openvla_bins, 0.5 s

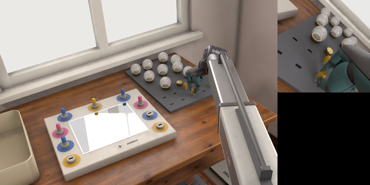R 234 -11 1353, 10 84 54, -47 -44 76, 0, tips 15 40 121, 15 65 123, 7 33 77, -8 28 68, -16 30 58. Base. Camera 1566, -10 -84 -54

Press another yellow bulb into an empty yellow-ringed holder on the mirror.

116 111 108 128 128 128 0 128 128 128 128 128 128 128 128 124 128 129 126 128 129 127 128 128 128
